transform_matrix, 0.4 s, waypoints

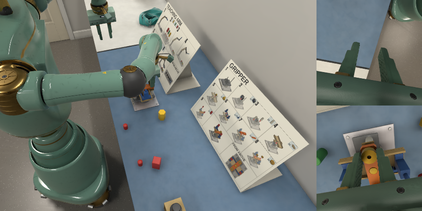R 523 -31 109, -1 0 -100, 2 -100 0, 25. L 373 174 259, 0 1 -100, -100 0 0, 33. Base. Camera 316 -756 847, 20 61 -77, 95 -31 0
right matrix: 1.000 0.021 -0.013 0.523 0.021 -1.000 0.001 -0.031 -0.013 -0.001 -1.000 0.109; gripper: 0.025
left matrix: -0.003 -1.000 0.004 0.373 -1.000 0.003 0.010 0.174 -0.010 -0.004 -1.000 0.259; gripper: 0.033
base: 0.000 0.000 0.000

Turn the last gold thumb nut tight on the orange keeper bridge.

right matrix: 0.596 -0.803 -0.005 0.526 -0.803 -0.596 -0.002 -0.030 -0.002 0.005 -1.000 0.109; gripper: 0.020
left matrix: 0.001 -1.000 0.000 0.374 -1.000 -0.001 0.010 0.174 -0.010 0.000 -1.000 0.259
base: 0.001 0.000 0.000
